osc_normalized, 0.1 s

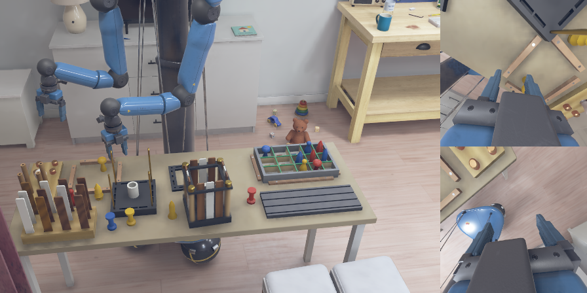R 312 -410 162, 8 -7 -99, 0 -100 7, 94. L 402 -62 94, 0 1 -100, 79 -61 -1, 52. Base. Camera 1713 734 1226, -78 -21 -59, -28 96 1

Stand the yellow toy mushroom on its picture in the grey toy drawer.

[0.000, 0.000, 0.000, 0.000, 0.000, 0.000, -1.00, 0.011, -0.115, -0.002, 0.006, 0.000, -0.017, -0.11, 0.000, 0.000, 0.000]
